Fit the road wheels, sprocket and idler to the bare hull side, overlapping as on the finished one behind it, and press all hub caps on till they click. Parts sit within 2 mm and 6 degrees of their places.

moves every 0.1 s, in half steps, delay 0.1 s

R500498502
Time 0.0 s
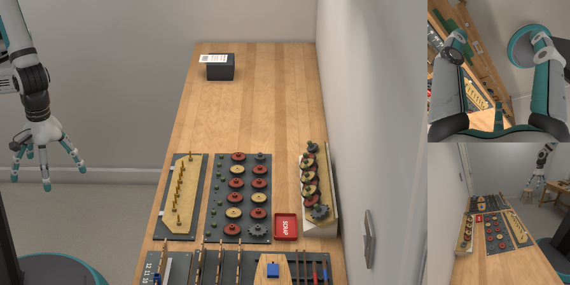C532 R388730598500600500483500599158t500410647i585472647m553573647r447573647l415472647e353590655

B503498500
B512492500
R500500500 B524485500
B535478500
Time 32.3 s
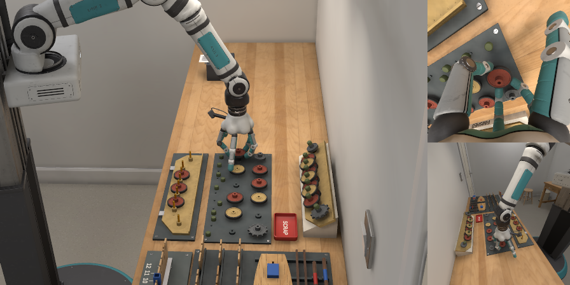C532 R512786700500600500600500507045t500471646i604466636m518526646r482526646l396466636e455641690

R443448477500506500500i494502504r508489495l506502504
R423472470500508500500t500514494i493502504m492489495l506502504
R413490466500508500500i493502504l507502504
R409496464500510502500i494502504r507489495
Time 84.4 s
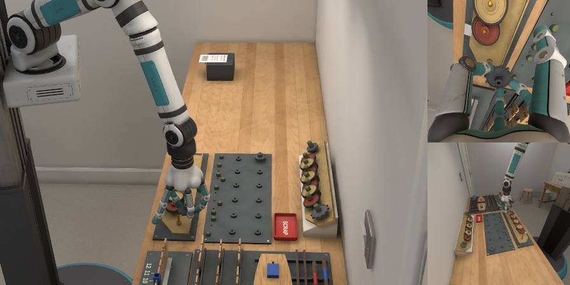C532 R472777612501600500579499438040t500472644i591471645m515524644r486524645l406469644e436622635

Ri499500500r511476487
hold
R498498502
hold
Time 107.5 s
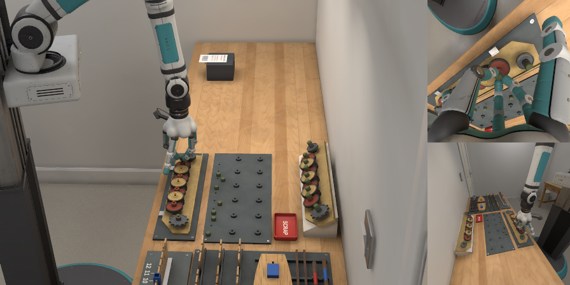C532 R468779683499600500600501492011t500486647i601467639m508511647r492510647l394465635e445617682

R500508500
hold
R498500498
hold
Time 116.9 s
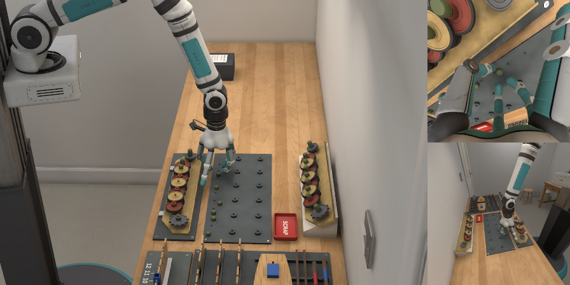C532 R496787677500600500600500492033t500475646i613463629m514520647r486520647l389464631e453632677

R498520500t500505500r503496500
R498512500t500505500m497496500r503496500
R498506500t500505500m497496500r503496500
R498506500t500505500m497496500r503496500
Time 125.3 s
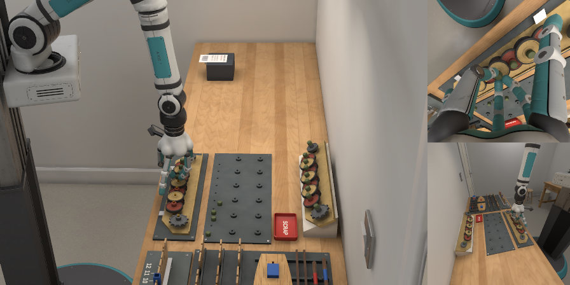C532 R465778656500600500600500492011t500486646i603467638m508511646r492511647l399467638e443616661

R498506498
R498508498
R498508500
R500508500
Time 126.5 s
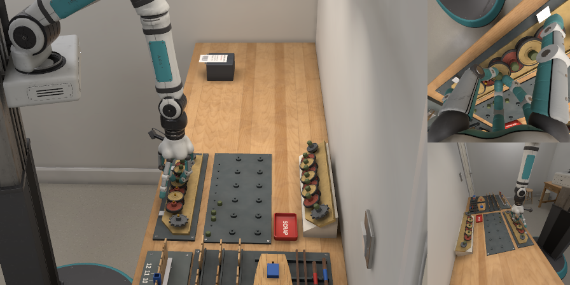C532 R466781656500600500600500492013t500485647i603467638m509512647r492511647l399467639e444619661

R498498500t500499500i498500501m501501500r499501500
R498486500t500496500i498501502m503503500r498503500
R500474498t500492500i504499497m505506500r495507500l495498496
R510476492t500492500i508497494m505507500r495507500l492497494
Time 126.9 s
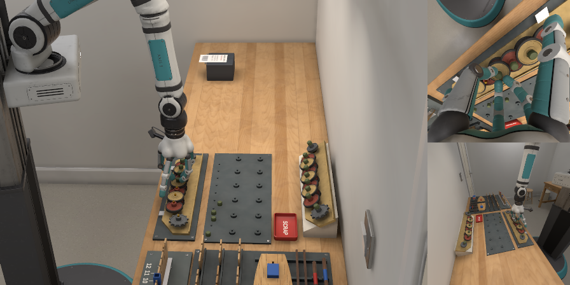C532 R466779656500600500600500492018t500482646i603467638m510514646r490513647l399467639e444618661

R524486485i506498495l491497493
R545494473i507498494r498503500l493498494
R565498463l495499496
R575500456i503499497
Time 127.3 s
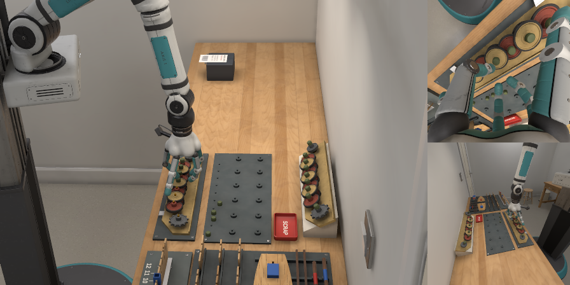C532 R473777652500600500600500492032t500476646i610464632m515519646r486519647l390464632e443616660

R577504454i502499498
R575520454
R571536458i502499498
R553542471
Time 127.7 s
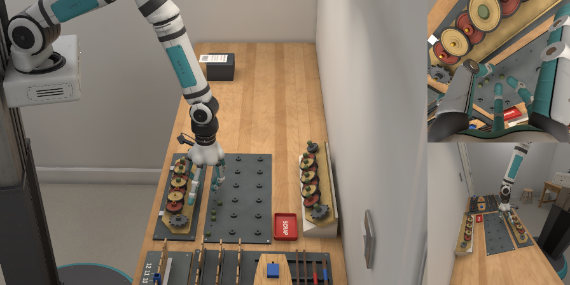C532 R490780642499600500600501492033t500476646i612464630m515520646r486520647l387463629e446624655

R534536481
R514522492
R502508498
hold
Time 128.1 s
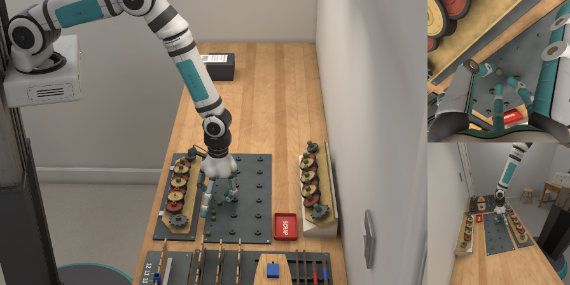C532 R497787639499600500600501492033t500476646i613463629m515520646r485520647l387463629e450634653

hold
R498510500t500503500m498498500r502497500
R498520502t500505500m497496500r503496500
R496520502r503496500
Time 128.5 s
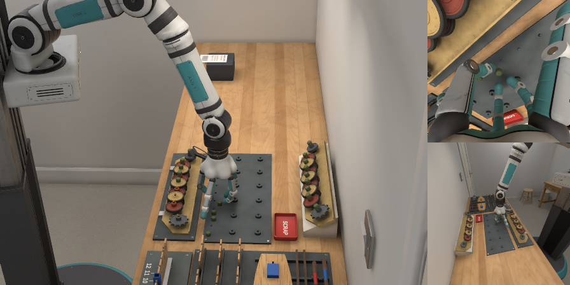C532 R497788639499600500600501492030t500477646i613463629m514519647r486519647l387463629e451635653

R498512500t500505500m497496500r504495500
R498506500t500505500m497496500r504495500
R498506500t500505500m497496500r504495500
Rt500505500m497496500r504495499
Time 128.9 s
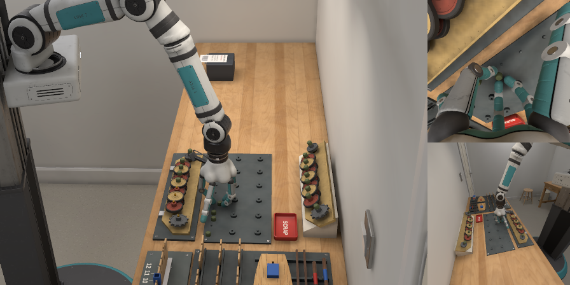C532 R497791639500600500600500492018t500483647i613463629m511515647r490513647l387463629e452638653

Rt500505500m497496500r504495500
Rt500500499m497496500r501499500
Rt500502499m499499499r501499499
Rt500506497i499501501m497497497r503496497l501500501
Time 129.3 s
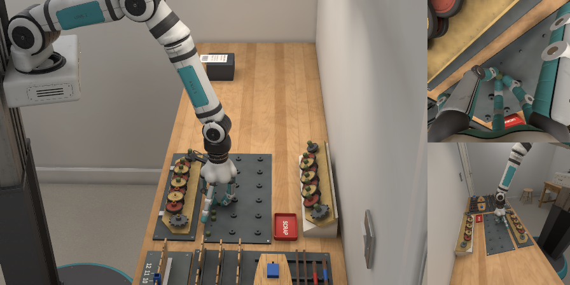C532 R497791639500600500600500492012t500486647i613463629m509512648r492510648l387463629e452638652

Rt500510495i496502504m496495496r505493495l504501504
R496498502t500510495i493502506m496494496l507502506
R496486502t500507496r504494496l507502506
R494466502t500506497i494502505m497495497r503495497l506502505
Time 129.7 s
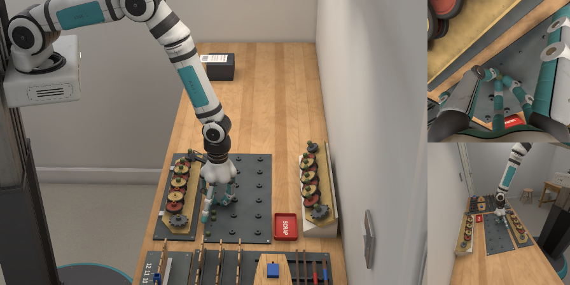C532 R497791639500600500600500492010t500487646i609465633m508511647r493510647l392465634e452638653

R478440505t500505498i494502505m497496498l506502505
R456426511i494502505m498497498r502496498
R426438518t500505497i497501502l501501501
R403462524i501500499r502497498l499500499
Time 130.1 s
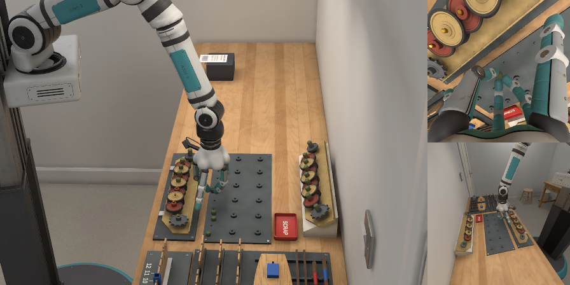C532 R490779641500600500600500492011t500486647i602467638m508511647r493510647l398467639e447627654

R397484526t500504497l498499498
R403496526t500504498i505498496l498499498
R424508520l496499497
R450516513i505498496m498498499
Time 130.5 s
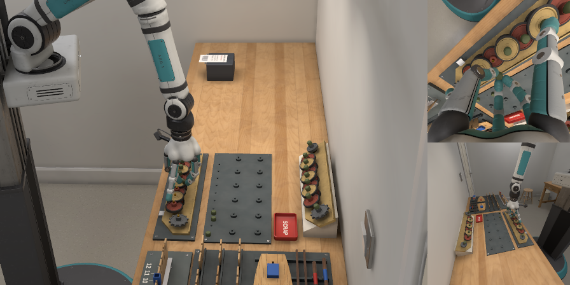C532 R469776646500600500600500492011t500486647i601467639m508511646r493510646l400467640e441616655

R476512507r501497499
R492504502
Ri504499497l497499497
Rr502497498
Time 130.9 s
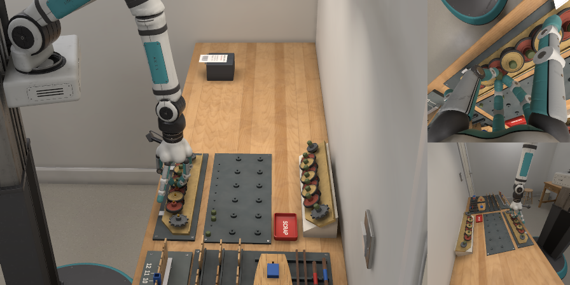C532 R465778648500600500600500492011t500486647i602467638m508512647r492510647l397467638e442617655

Ri504499497
R498502498m499497498
R498504496
R498508496
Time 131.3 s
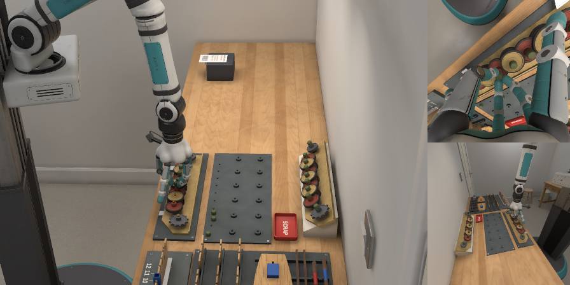C532 R465779647500600500600500492011t500486647i605466636m509511647r492510647l398467639e442617655

R498510498
R498508500
hold
hold
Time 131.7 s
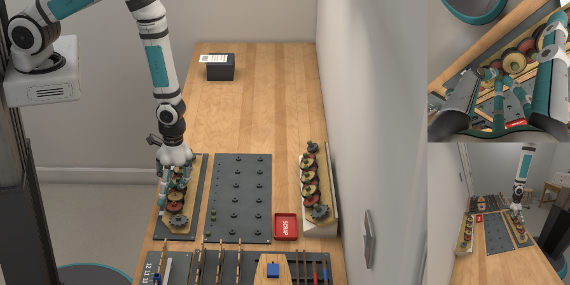C532 R465780647499600500600500492011t500486647i606466635m509511646r492510647l399467639e443619654

R498500500t500503498m498498499
Rt500501500m499499500r501499500l498499499
Rt500499500m501500500r500501500l499500500
Rm501500500
R498500500m501501500r499501500
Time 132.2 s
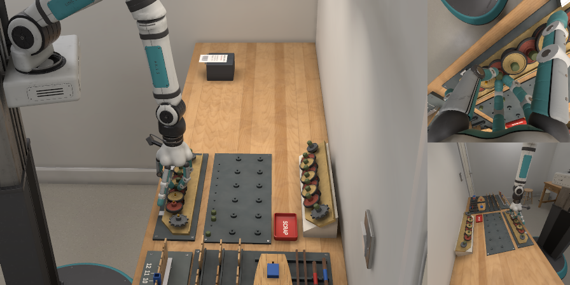C532 R465781647500600500600500492012t500485647i606466635m509512647r492511647l398467638e443619654

R498498500t500499500
R500486500t500497500m501502500r498502500
R502474498t500494500i502499499m503505500r496505500l496499497
R514476488t500491500i504499496m505508500r494508500l494498495
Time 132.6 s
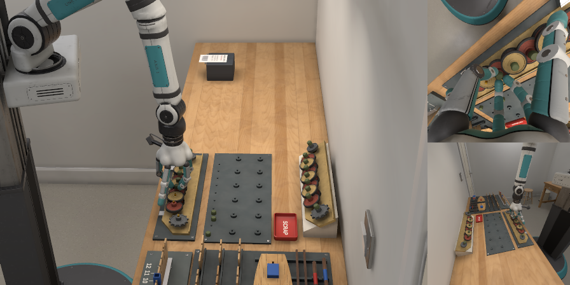C532 R465780647500600500600500492015t500484647i606466635m510513647r492512647l399468640e442618654

R533486473t500493500i505498496m504506500l492497493
R561496457l494498495
R579502442i506498495l494498495
R587520436l496498497
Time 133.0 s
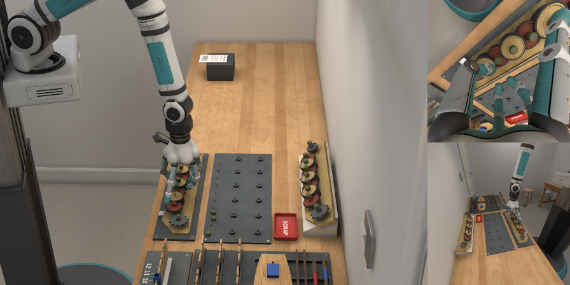C532 R473777642500600500600500492032t500476647i609465633m514519647r486519647l396467637e442618652

R583538440l491497492
R561542455
R537536471l495498496
R516522488l498499498
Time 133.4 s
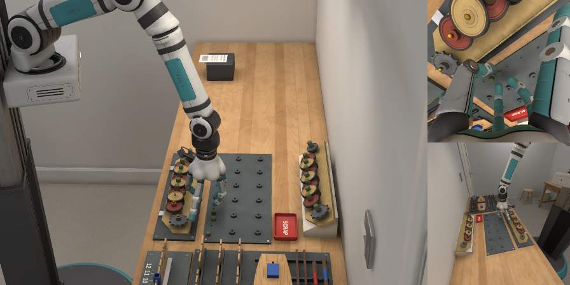C532 R490783630499600500600501492033t500475647i611464631m515520647r486520647l389464631e447630647

Ri502499498
R498500500
hold
Ri501500499
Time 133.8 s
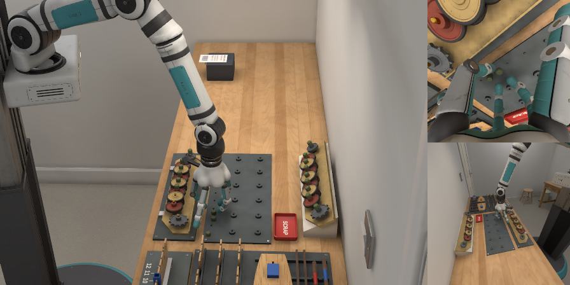C532 R492787628499600500600501492033t500475647i612463629m515520647r486520647l388463630e448634646

hold
R498500502t500502500m499499500r501498500
R498510502t500506500m497496500r503495500
R500518502
R500518502t500506500m497496500r504495500
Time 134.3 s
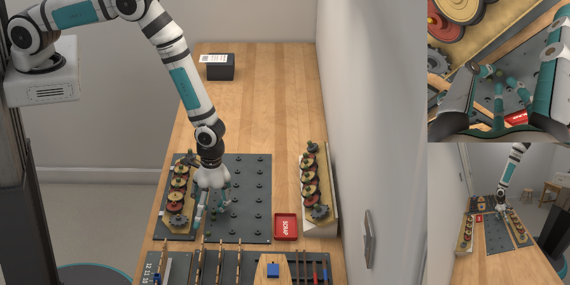C532 R492788628499600500600500492027t500479647i611464631m513518647r487518647l388463630e448635646

R498514502t500506500m496496500r504495500
R498508500t500506500m497496500r504495500
R498504500t500506500m496495500r504495500
Rt500506499m497495499r504495499
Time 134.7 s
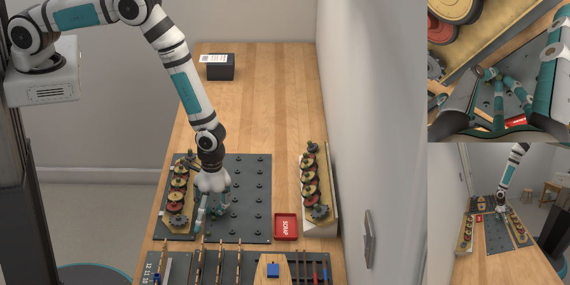C532 R492791628500600500600500492014t500486647i611464631m510513647r491512647l388463630e449638645

Rt500501499m497495499r501499499
Rt500504498m498498499r503496498
Rt500508496i499500500m496496497r505494496l501501501
Rt500512494i496501503m495494495r506491495l505502504
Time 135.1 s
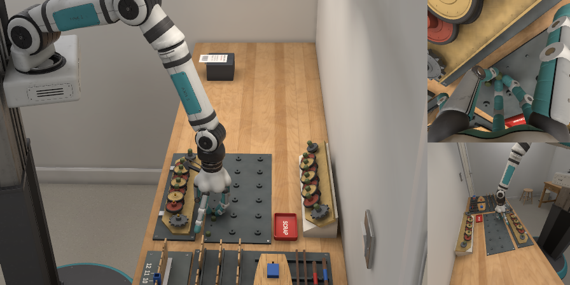C532 R492791628500600500600500492011t500486647i611464631m508511647r492511648l388463630e449638645

Rt500512493i494502505m495493495r506491494l507503506
R496500502t500510494i494502505l507502506
R496486502t500508496i496501503m497494497r505493496l504501503
R494466502t500507496m497495497r504494496l502500501
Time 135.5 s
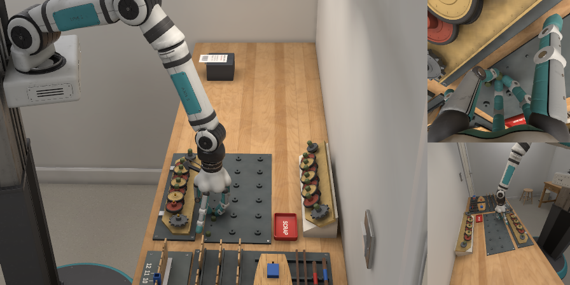C532 R492791628500600500600500492010t500488647i602467638m508511647r492511647l398467638e449638645

R482440506500510500500t500506497m497496498r504494497
R460426513500526500500t500506497m497497498r503494497
R435438524500544500500i501500499m498497498r503495497l502501501
R415464532500558500500t500505497
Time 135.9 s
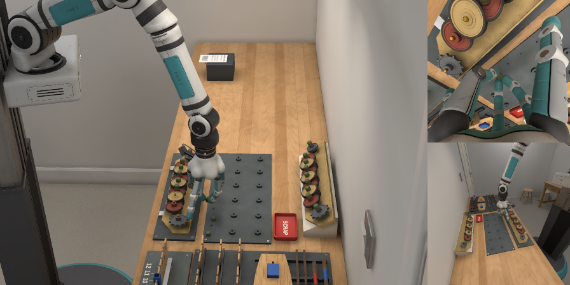C532 R487779630500600500598500479011t500487647i601467639m508512647r492511648l399467639e445627647

R407484534500564500500
R413496532500560500500i500501500
R433508526502546500500t500505498i499500500
R456516517502530500500l499500499
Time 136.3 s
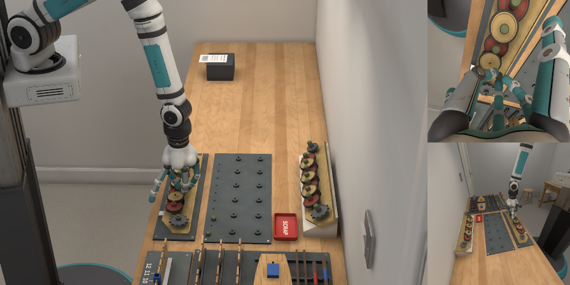C532 R468776637500600500579500439011t500487647i601467639m508511647r492511647l402468640e439617649

R478512507500514502500m498498499r502496498l498499499
hold
R498498500500500500500i501500500l498499499
R498498500m498497498
